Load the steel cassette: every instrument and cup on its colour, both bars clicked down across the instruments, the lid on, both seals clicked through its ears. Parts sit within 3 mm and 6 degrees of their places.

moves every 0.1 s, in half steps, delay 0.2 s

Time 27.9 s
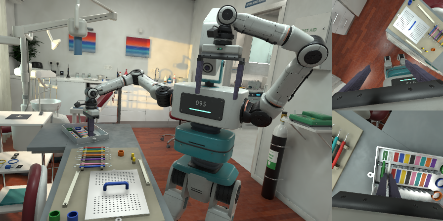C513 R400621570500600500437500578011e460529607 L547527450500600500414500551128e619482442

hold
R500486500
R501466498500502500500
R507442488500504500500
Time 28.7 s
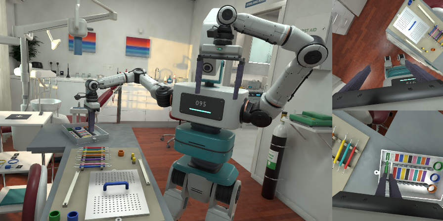C513 R403608564499600500442500582011e462527608 L547527450500600500414500551128e619482442

R542500404498530499500
R542498404498530499500
R541502406498528499500
R536516419498524499500
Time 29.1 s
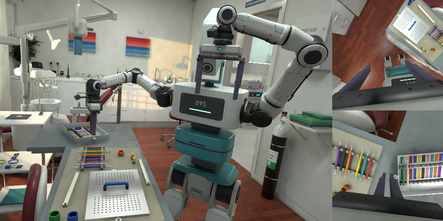C513 R412607543499600500461499592015e455528603 L547527450500600500414500551128e619482442

R527528437498518499500
R516530463498512499500
R507526485
R502518497
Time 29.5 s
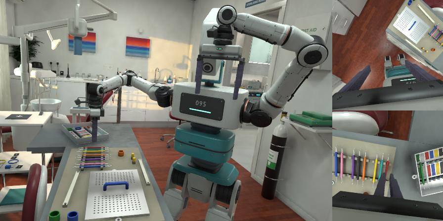C513 R418611529500600500475500597015e448532597 L547527450500600500414500551128e619482442

R500510500
hold
hold
hold
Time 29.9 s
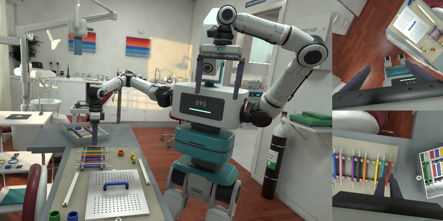C513 R418614529500600500475500597015e447532597 L547527450500600500414500551128e619482442

R499512502
R499524502502500501500
R501528503
R502522501
R500514500
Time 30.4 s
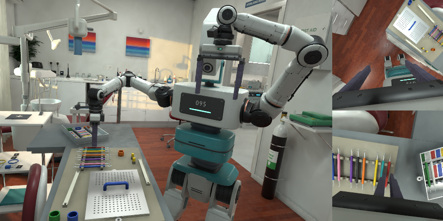C513 R418618529500600500475499597015e446533596 L547527450500600500414500551128e619482442

R500508500
hold
hold
R500500500500500500486
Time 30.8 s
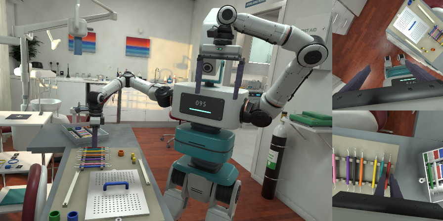C513 R418620529499600500475499597015e446533596 L547527450500600500414500551128e619482442

hold
hold
hold
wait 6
R500498500
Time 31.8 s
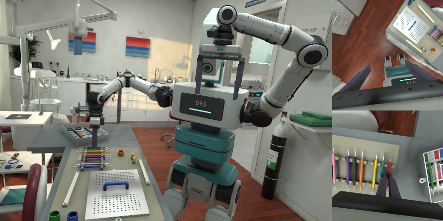C513 R418620529499600500475500597008e446533596 L547527450500600500414500551128e619482442

R500484500
R498464503e508502510
R492442516500496500500
R484430535500490500500
R470452564501482498500
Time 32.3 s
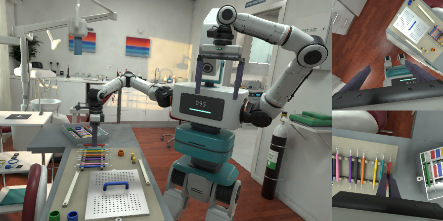C513 R417613530499600500474500597008e448532598 L547527450500600500414500551128e619482442

R460482588501476498500
R454498598500474500500
R451498599500474500500e537492527
R451498599502472501500
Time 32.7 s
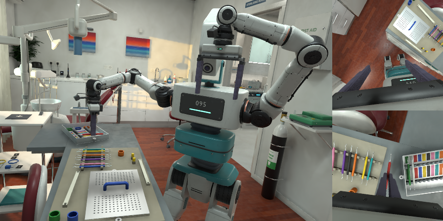C513 R408607550500600500457500590008e457527604 L547527450500600500414500551128e619482442

R452502597502472501500
R458514587502476501500
R465524572502480501500
R478530543502488501500
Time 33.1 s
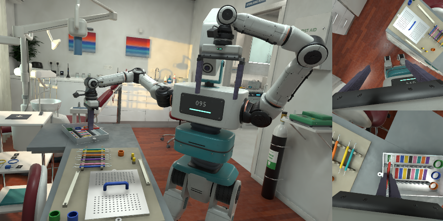C513 R399608568500600500442500581008e462527608 L547527450500600500414500551128e619482442

R491528518
R498520503502498501500
R500512500
hold
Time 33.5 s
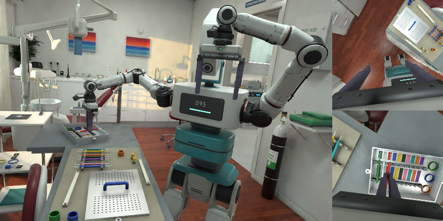C513 R396613574500600500437500578008e461528608 L547527450500600500414500551128e619482442

hold
hold
R500514500
R502528501e499510502
R502532501
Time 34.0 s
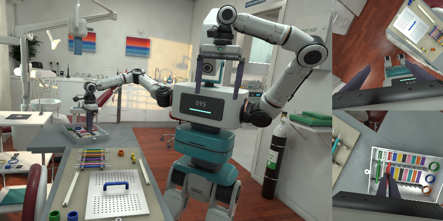C513 R396614574500600501437499578008e461528607 L547527450500600500414500551128e619482442

R500526500
R500516500499500502500
R500508500499500502510
R500504500500500500503
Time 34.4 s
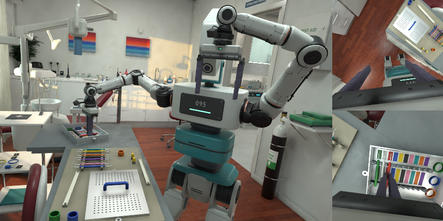C513 R397621574500600500437499578008e460530607 L547527450500600500414500551128e619482442

hold
hold
R502500497
hold
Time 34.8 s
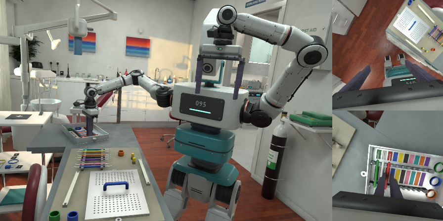C513 R397621574500600500437500578011e460530607 L547527450500600500414500551128e619482442

hold
hold
hold
R500482500
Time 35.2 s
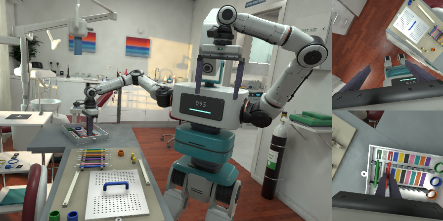C513 R397621574500600500437499578011e460530607 L547527450500600500414500551128e619482442

R500462496
R507440481500502500500
R515430460500506500500
R527452430500510500500e495498497
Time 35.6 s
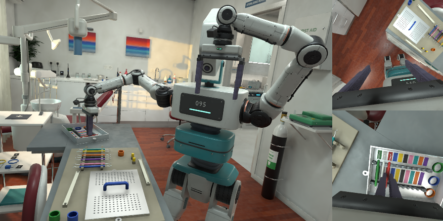C513 R397615573499600500437499578011e461528608 L547527450500600500414500551128e619482442

R535484404498512499504
R538498392498512499500
R540500393501514498500
R539500395500514500500
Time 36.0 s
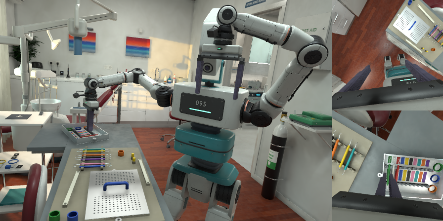C513 R404607554499600500444500583014e458528605 L547527450500600500414500551128e619482442

R539500395498514499500
R538500392498514499500
R538500392498514499500
R539500395498512499500
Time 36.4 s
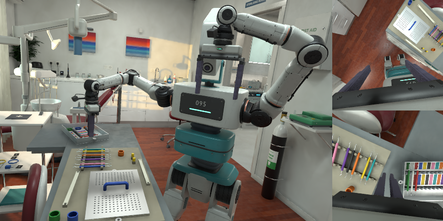C513 R411607534499600500452499588015e447533597 L547527450500600500414500551128e619482442

R539500395498512499500
R537500394500514500500
R538500392500514500500
R538500392498514499500
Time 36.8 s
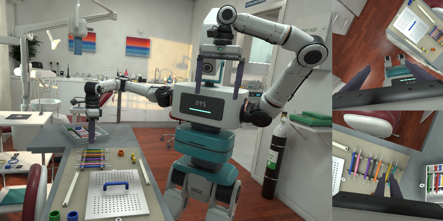C513 R421607507500600500462500593015e435546581 L547527450500600500414500551128e619482442

R538502396498514499500e471550393
R535510404500512500500e481538404
R529520417499510502500
R518530448499506502500
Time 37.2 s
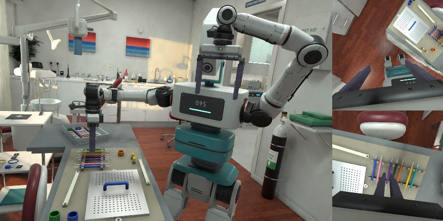C513 R429608485500600500472500596015e428558558 L547527450500600500414500551128e619482442

R508532479
R502522497
R500512500498500499500
hold
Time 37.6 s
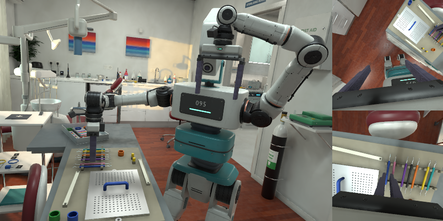C513 R431613478499600500475500597015e428561551 L547527450500600500414500551128e619482442

R500502500
hold
hold
R500512500
R500524500
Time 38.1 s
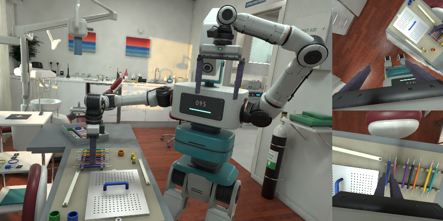C513 R431614478500600500475500597015e428561551 L547527450500600500414500551128e619482442

R500528500
R500522500
R500514500
R500508500
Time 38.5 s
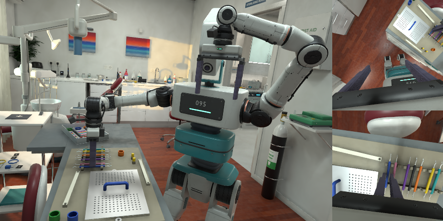C513 R431619478500600500475500597015e428563552 L547527450500600500414500551128e619482442

hold
hold
R500500500500500500486
hold
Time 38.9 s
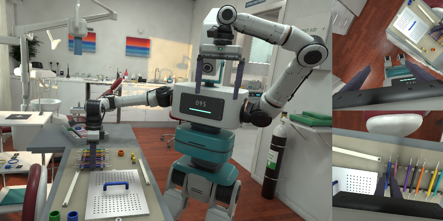C513 R431620478500600500475500597015e428563552 L547527450500600500414500551128e619482442

hold
hold
R500496500
R500482500
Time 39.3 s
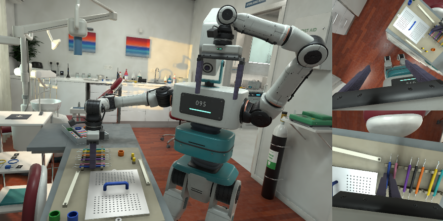C513 R431620478500600500475500597008e428563552 L547527450500600500414500551128e619482442

R499466502
R493444515
R486430534500496500500
R478450564500492500500
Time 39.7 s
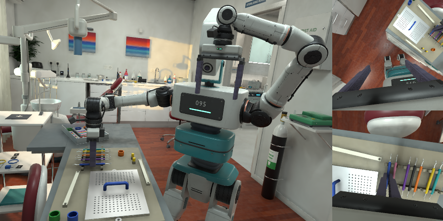C513 R430613479500600500475500597008e428561553 L547527450500600500414500551128e619482442

R469480589502490501500
R462496601503488499500
R462500601501488498500
R462500601500488500500
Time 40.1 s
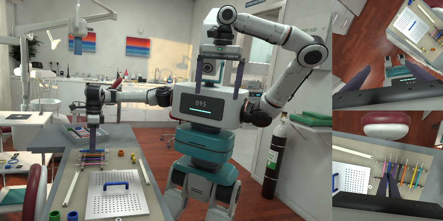C513 R424606496499600500468500595008e430552570 L547527450500600500414500551128e619482442

R462500601500488500500
R462500601501488498500
R462500601500488500500e554448566
R462500601502488501500
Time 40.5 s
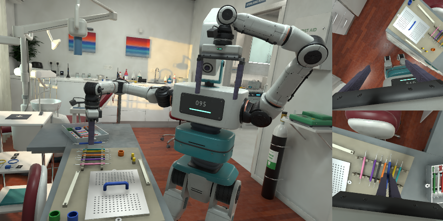C513 R416606518500600500459500591008e440539590 L547527450500600500414500551128e619482442

R463500599502488501500
R462500601500488500500
R462500601500486500500
R462500601502486501500
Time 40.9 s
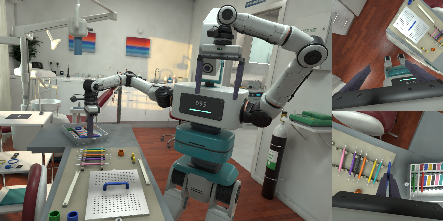C513 R408607540500600499451500587008e452530601 L547527450500600500414500551128e619482442

R462500601502488501500e532494524
R462498601502488501500
R463502599502488501500
R467514588502490501500
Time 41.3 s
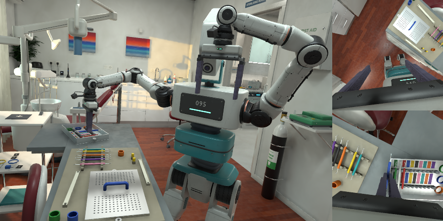C513 R400606560500600499444501583008e460527606 L547527450500600500414500551128e619482442

R473526570502492501500
R484530542502494501500
R492528516
R498518503
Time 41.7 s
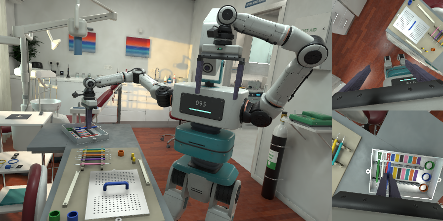C513 R394610577500600500438500579008e461528607 L547527450500600500414500551128e619482442

R500510500
hold
hold
hold
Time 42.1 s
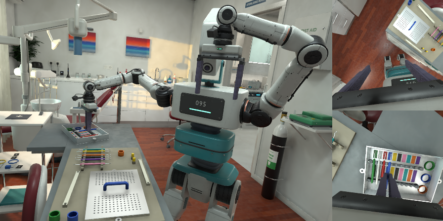C513 R393614578499600500437499578008e461528607 L547527450500600500414500551128e619482442

R502514501
R502528501
R500532500
R500526500
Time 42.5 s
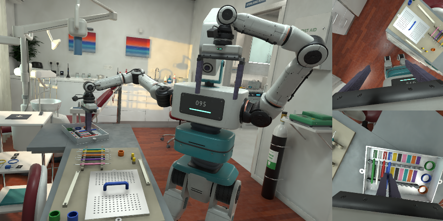C513 R394616578499600500438499578008e460528607 L547527450500600500414500551128e619482442

R500518500
R501508498500500500510
R500504500501500498503
Re499510502
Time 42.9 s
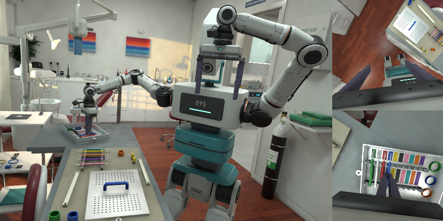C513 R394621578499600500437500578008e459529606 L547527450500600500414500551128e619482442

hold
hold
hold
hold
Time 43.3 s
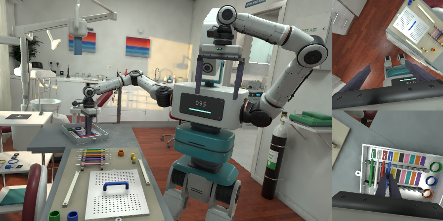C513 R394621578500600500438500578011e459530607 L547527450500600500414500551128e619482442

hold
R500484500
R501466498
R507444488500502500500
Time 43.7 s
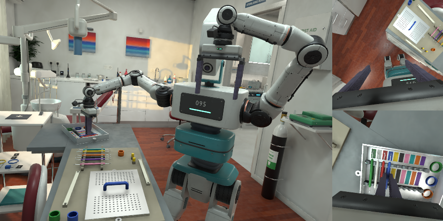C513 R393620578500600500438500578011e459530607 L547527450500600500414500551128e619482442

R512432472498504499500
R523450446498510499500
R536478421500516500504
R543494407500518500500
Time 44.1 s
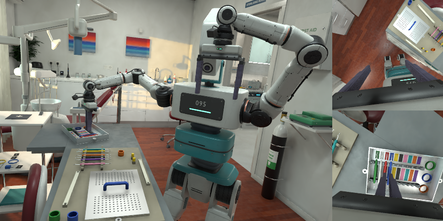C513 R395609574500600500440500580011e461527607 L547527450500600500414500551128e619482442

R544498405500520500500e481506489
R541498406498520499500
R541498406498518499500
R543500407498518499500
